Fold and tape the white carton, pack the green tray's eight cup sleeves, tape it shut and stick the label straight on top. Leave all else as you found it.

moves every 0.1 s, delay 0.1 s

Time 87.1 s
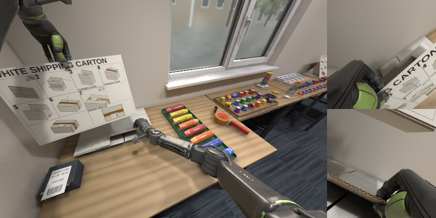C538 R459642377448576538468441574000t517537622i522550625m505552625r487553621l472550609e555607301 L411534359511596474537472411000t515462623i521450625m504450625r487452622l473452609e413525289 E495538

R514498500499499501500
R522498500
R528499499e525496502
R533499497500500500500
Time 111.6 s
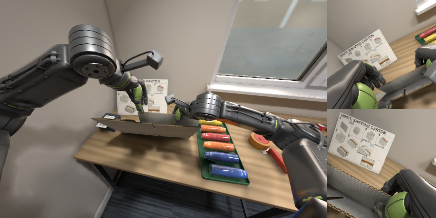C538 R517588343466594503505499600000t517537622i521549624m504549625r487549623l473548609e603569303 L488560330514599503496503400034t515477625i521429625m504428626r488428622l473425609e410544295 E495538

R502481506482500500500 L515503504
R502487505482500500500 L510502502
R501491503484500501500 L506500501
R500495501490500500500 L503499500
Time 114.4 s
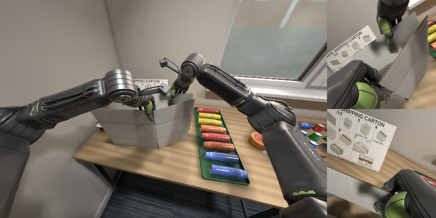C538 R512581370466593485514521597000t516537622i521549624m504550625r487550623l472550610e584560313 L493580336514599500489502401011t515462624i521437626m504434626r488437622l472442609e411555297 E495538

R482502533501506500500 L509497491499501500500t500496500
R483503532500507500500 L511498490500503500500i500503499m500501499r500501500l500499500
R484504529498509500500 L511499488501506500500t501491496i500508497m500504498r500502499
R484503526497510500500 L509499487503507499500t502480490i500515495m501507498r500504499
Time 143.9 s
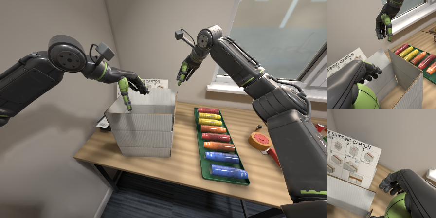C538 R530559381461592491508512599060t515509624i521584626m504584626r487584621l473586609e593550309 L480557340533594495449513415096t515510623i521395625m504397626r487396622l473402606e396551286 E495538

R537505474502498506500e543518477 L500497520509527503500
R536508474502499505500e540516475 L501501522509526503500
R533510476502500505500 L501505522509525503500
R530511478502500505500 L501506522509524502500
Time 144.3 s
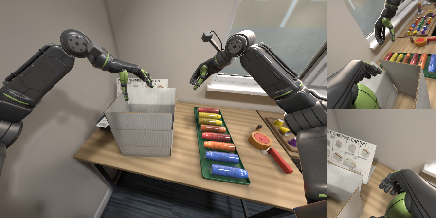C538 R546561371454588494504509599060t515509624i521584626m504584626r487585621l473587610e611558297 L480557350526596495419519444096t515512623i521397625m504394625r487393622l472396602e405554294 E495538

R528513481502501504500 L500510522508522502500
R525511483502501504500 L500510521508520501500
R522511485502501504500 L499509519507518501500
R519510488502501503500 L499508516506516501500
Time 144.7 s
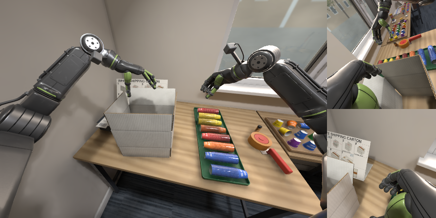C538 R556567364448586497505506600060t515509624i521584626m504584626r487585621l473587610e620562288 L481561359523597498406521472096t515512623i521397625m504394625r487393622l472396602e414555299 E495538

R517509491502501503500 L499507513506513501500
R514507493502501503500 L498507510504510501500
R507504496 L498504505502506501500
R501500498 L499500501
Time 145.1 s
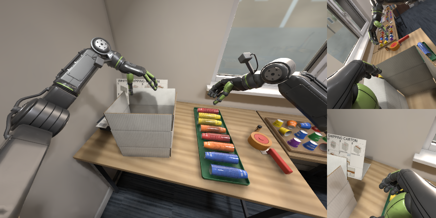C538 R565571360444583501507503600060t515509624i521584626m504584626r487585621l473587610e628565277 L480565366521598500402521495096t515512623i521397625m504394625r487393622l472396602e426552303 E495538

L498499499501500500500
hold
hold
hold
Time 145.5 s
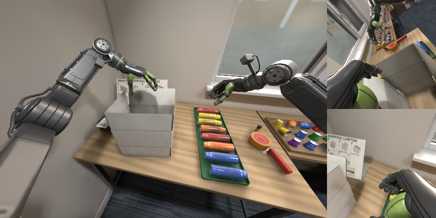C538 R565571360444583501507503600060t515509624i521584626m504584626r487585621l473587610e628565277 L480565367521598501402521496096t515512623i521396625m504394625r487393622l472396602e426552303 E495538

hold
R499499499
R498499499 L498498498
hold
hold
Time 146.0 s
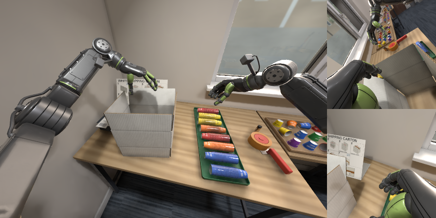C538 R565572360444583501507503600060t515509624i521584626m504584626r487585621l473587610e628565277 L480565366521598501402521496096t515512623i521396625m504394625r487393622l472396602e426552303 E495538

hold
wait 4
B501505500
B502518499
B503533498
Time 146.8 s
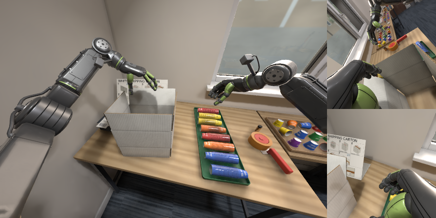C538 R564572360444583501507503600060t515509624i521584626m504584626r487585621l473587610e627565277 L480565366520598501402520496096t515512623i521396625m504394625r487393622l472396602e425552303 E495538

B504545497
L491500498 B505551497
B506549497
B505539497
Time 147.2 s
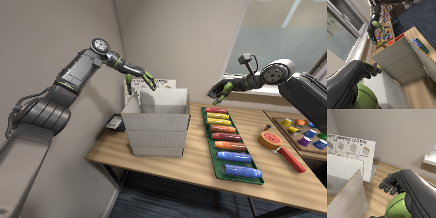C538 R564571360445583501507503600060t515509624i521584626m504584626r487585621l473587610e629565278 L479565367521598501402521495096t515512623i521396625m504394625r487393622l472396602e427553303 E495538

B503524498
hold
hold
hold
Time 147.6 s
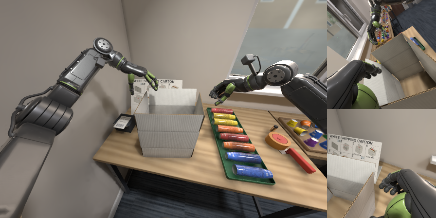C538 R566571360444583501507503600060t515509624i521584626m504584626r488585621l473587610e629565276 L481565366521598501402521496096t515512623i521396625m504394625r487393622l472396602e427552303 E495538

hold
hold
hold
hold
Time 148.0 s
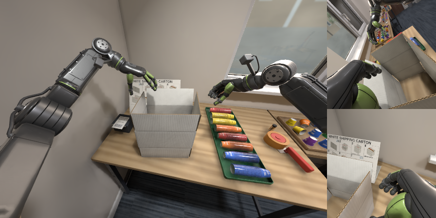C538 R564571360444583501507503600060t515509624i521584626m504584626r487585621l473587610e628565277 L480565366521598501402521496096t515512623i521396625m504394625r487393622l472396602e426553303 E495538

hold
hold
hold
hold
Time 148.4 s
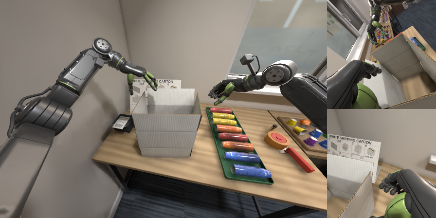C538 R565572360444583501507503600060t515509624i521584626m504584626r487585621l473587610e627565277 L480565366521598501402521496096t515512623i521396625m504394625r487393622l472396602e425553303 E495538

hold
hold
hold
hold
